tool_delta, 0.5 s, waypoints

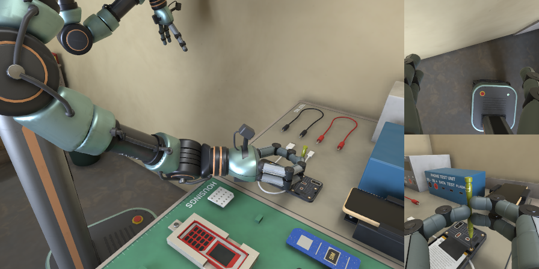R 199 319 425, 100 0 -4, -4 -3 -100, 0, tips 0 -10 130, 12 6 131, -12 6 131. L -107 238 1104, 31 93 21, 55 0 -84, 126, tips 0 75 145, 12 -74 147, -12 -74 147. Base. Camera 398, 0 51 86, 100 0 0

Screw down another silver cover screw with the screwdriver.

R498502497449498501500t500516491i500482485m500481482 L500500500 B500500500
